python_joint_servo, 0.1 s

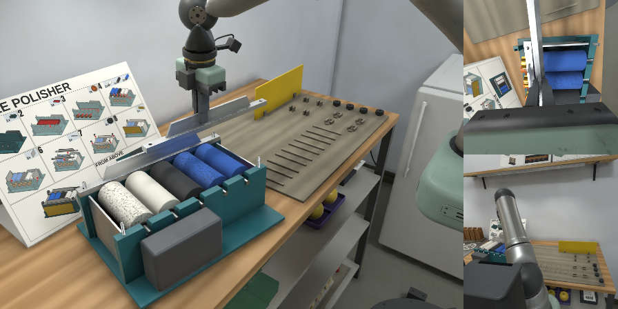R joints -34 45 3 68 -4 65 137, 570 371 1037, 4 -1 -100, -99 17 -4, 5. Torso joints 573. Base. Camera 41 946 1408, 52 -68 -52, -79 -61 0
arm.servo_j([-0.593, 0.783, 0.051, 1.192, -0.073, 1.139, 2.395])
arm.gripper.move(0.005)
torso.move(0.573)
base.move(0.000, 0.000, 0.000)

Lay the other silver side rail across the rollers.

arm.servo_j([-0.678, 0.813, 0.050, 1.128, -0.064, 1.192, 2.481])
arm.gripper.move(0.000)
